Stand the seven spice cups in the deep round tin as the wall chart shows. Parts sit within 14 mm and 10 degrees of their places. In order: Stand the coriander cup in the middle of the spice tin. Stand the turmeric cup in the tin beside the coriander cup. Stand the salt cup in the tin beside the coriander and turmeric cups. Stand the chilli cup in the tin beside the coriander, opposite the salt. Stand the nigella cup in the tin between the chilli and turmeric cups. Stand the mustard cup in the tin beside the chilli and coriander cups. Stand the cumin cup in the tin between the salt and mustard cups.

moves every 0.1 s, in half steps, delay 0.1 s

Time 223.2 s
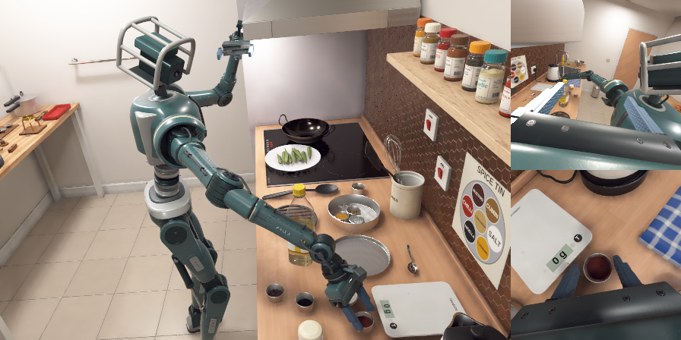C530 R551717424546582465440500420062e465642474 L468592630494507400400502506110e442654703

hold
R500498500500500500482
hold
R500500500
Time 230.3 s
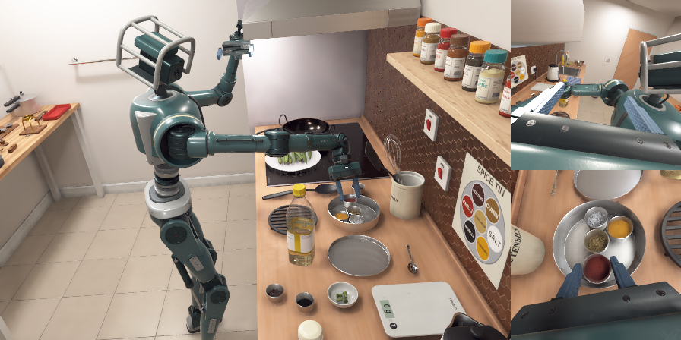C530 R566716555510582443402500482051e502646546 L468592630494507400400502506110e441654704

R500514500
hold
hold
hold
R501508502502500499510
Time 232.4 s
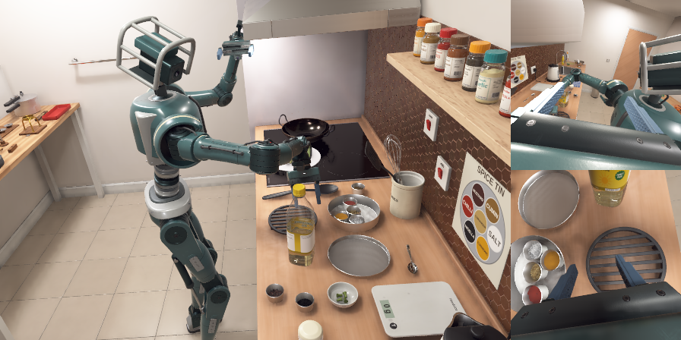C530 R523707539508588453401501487070e493636502 L468592630494507400400502506110e442654703

R410506436506492503500
R416506431506490503500
R422502426505488504500
R428502418505488504500
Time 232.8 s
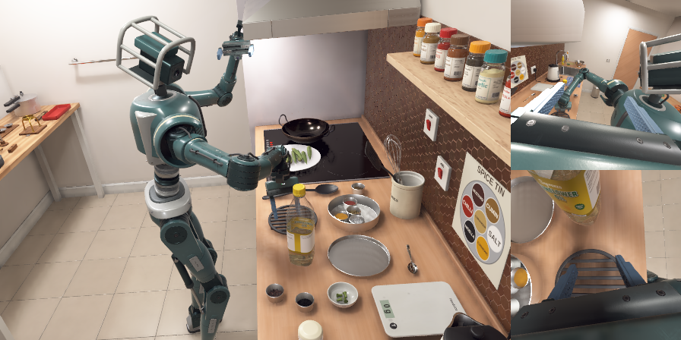C530 R505708525509590458402501480070e478636484 L468592630494507400400502506110e441654703

R437502414504486503500
R443502408504484503500
R450502404504484503500e341520450
R459500400504486503500e339518469
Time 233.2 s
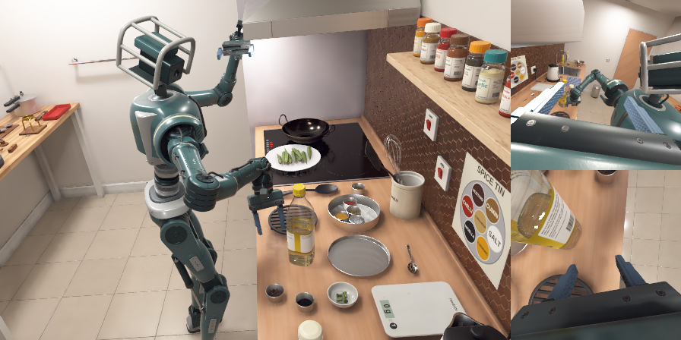C530 R492708506513592462405500469070e451639467 L468592630494507400400502506110e441654703

R468500397504484503500e347512488
R477500392504484503500e363504502
R491500392504486503500e396500509
R508498394501486502500e435496509
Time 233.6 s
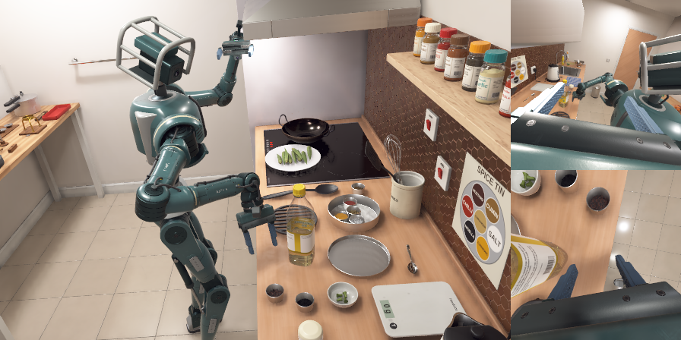C530 R486708484516593467409500458070e418642464 L467592630494507400400502506110e442654703

R527496397501486502500e473498505
R544494403501486502500e504500500
R559496410501488502500e529500494
R571498420501488502500e554498492
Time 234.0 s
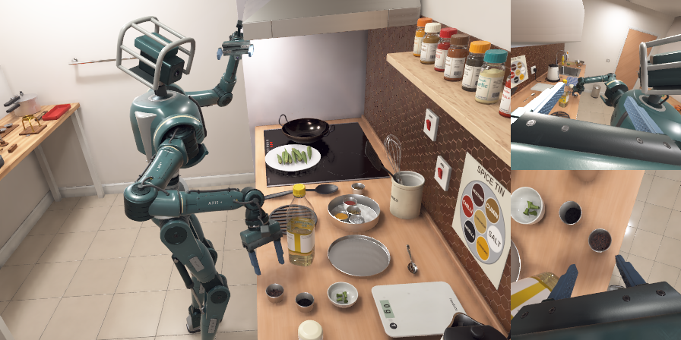C530 R492707463518594470414500450070e410641465 L468592630494507400400502506110e442654703

R577500428501490502500e566502492
R572502444500492500500
R557504463500494500500
R537502480
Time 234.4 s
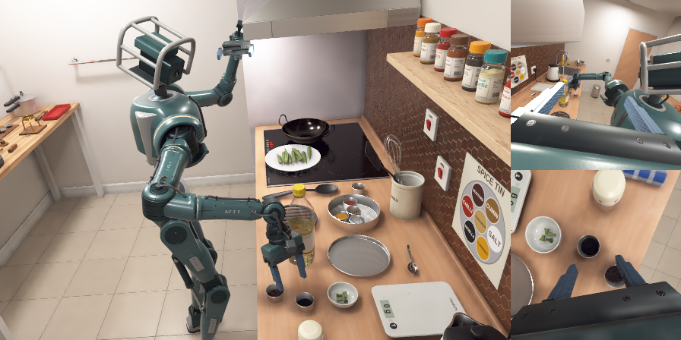C530 R507707449519594472417500444070e423641463 L468592630494507400400502506110e442654703

R519500490
R507500496
hold
hold
R501500502500498500500
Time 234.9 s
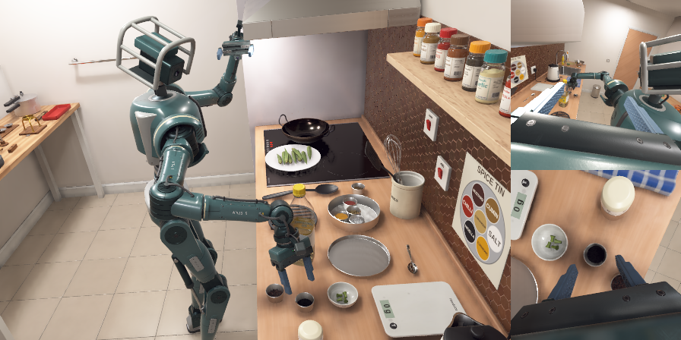C530 R511707446519594472418500443070e428641463 L468592630494507400400502506110e442654703

R500502500
R503512496
R505526493500500500493
R509538491
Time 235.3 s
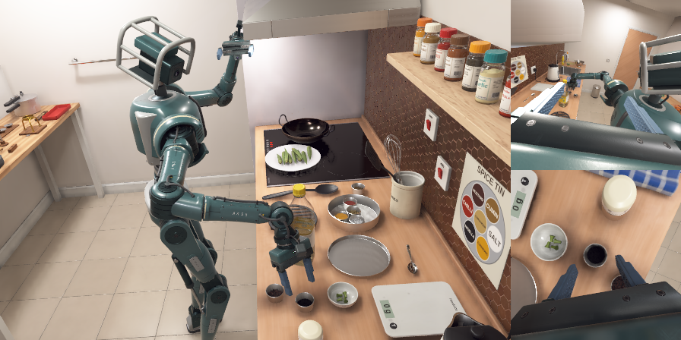C530 R512709446520594472418500443070e428641463 L468592630494507400400502506110e442654703

R508542489
R507536492
R505526493
hold
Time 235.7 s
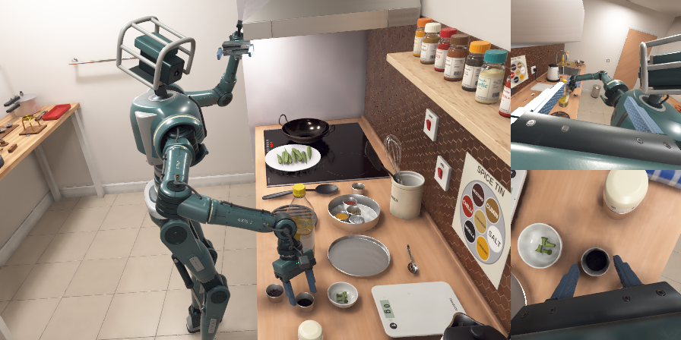C530 R513717444520594472418500443063e432640463 L468592630494507400400502506110e442654703

R499504498
R500500500
R500500500500500500481
hold
hold
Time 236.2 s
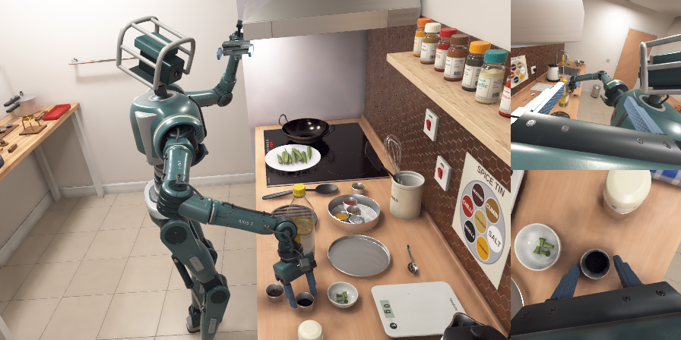C530 R513718444520594472418500443060e433640464 L468592630494507400400502506110e442654703

hold
hold
hold
R500500500500500500490
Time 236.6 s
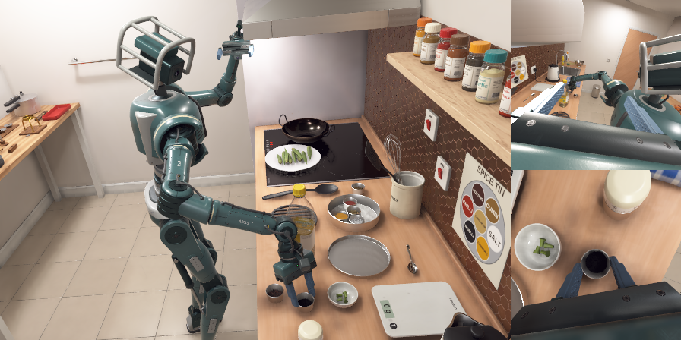C530 R513718444520594472418500443051e433640464 L468592630494507400400502506110e442654703

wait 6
R501500502
hold
hold
hold
R500476500
R496452505500498500500e477508499
R475442517500490500500
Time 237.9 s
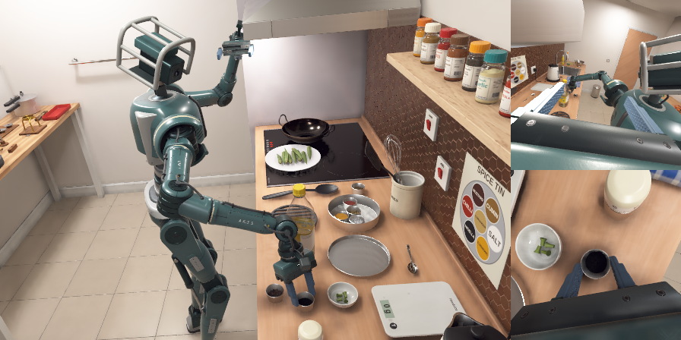C530 R514716444520594472418500443051e433640464 L468592630494507400400502506110e442654703

R451446531500482500500
R426466544500480500500
R412488555500482500500
R408500566500486500500e405498516
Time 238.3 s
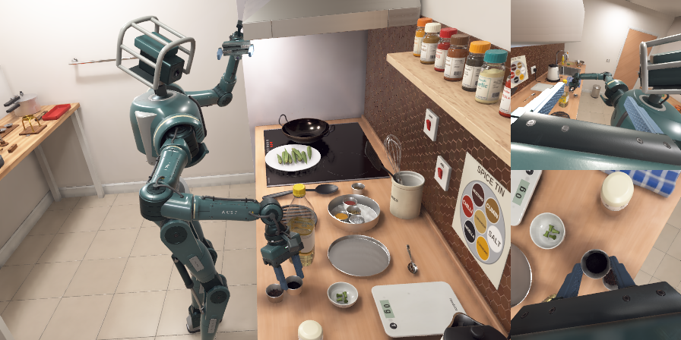C530 R504706450523594474425500434051e418641464 L468592630494507400400502506110e441654703

R415504574503490501500e414504521
R432506585e441502517
R453506599e473498509
R482504607500506500500e516504496
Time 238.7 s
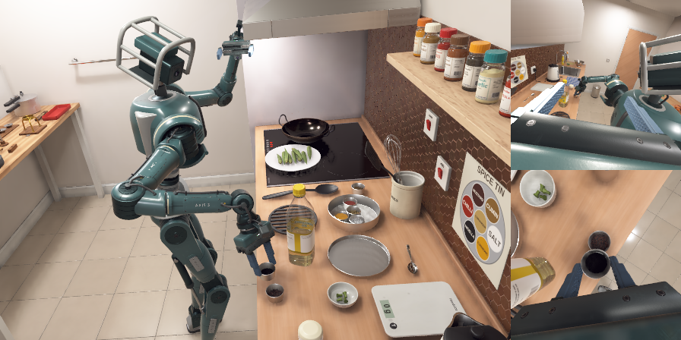C530 R486706465525594476430500429051e401641467 L467592630494507400400502506110e442654703

R508502611500510500500e559508483
R530500609500514500500e600508475
R540498606500516500500e628502478
R544494601500518500500e646498489
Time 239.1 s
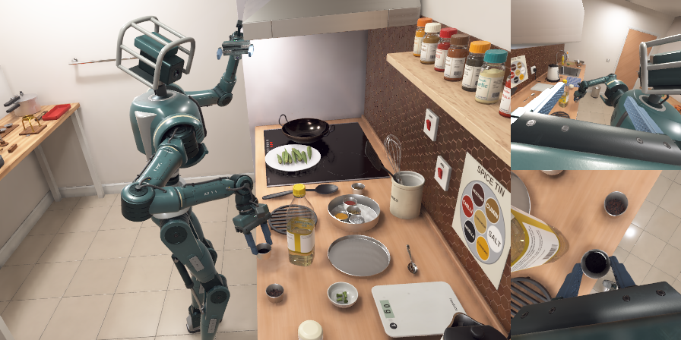C530 R486706489523594474426500433051e411642465 L467592630494507400400502506110e442654703

R549490601500518500500e658492505
R552484599502516499500
R555480596502514499500
R564480588499510498500
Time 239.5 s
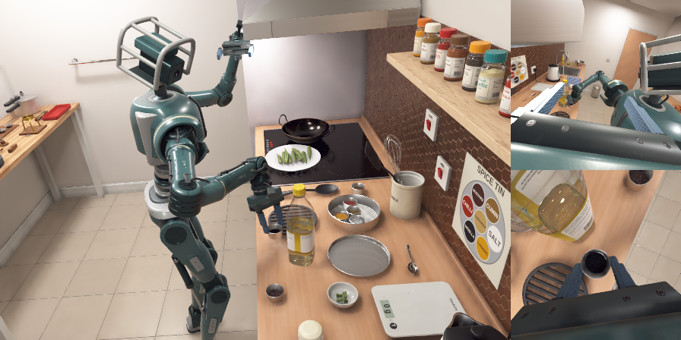C530 R496704510519594472418500443051e444640465 L468592630494507400400502506110e442654703

R575484583
R586492574500496500500e603472563
R593500566502490499500
R597504560501482497500
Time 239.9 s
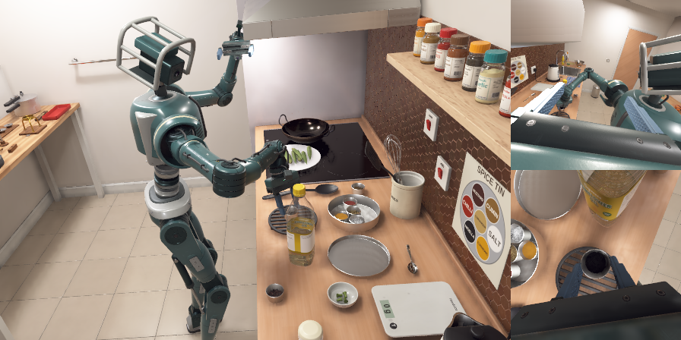C530 R512702528518594471416499446051e471635478 L468592630494507400400502506110e442654703

R598508557500474500500
R600510553500466500500
R599510550500462500500
R590512543499460498500
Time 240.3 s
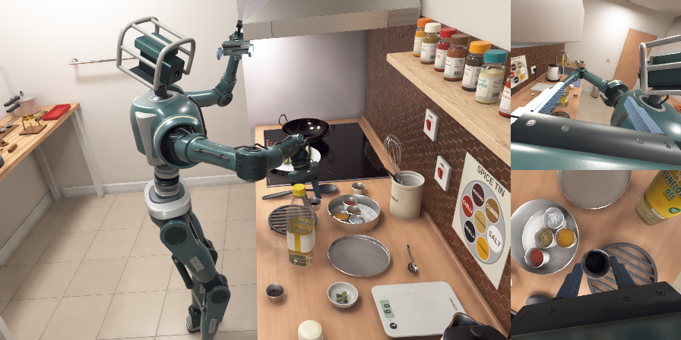C530 R533703541522594474426499432051e485633492 L468592630494507400400502506110e442654703

R581510539501462497500e529500543
R562510528502470499500
R546506519500480500500
R525504509
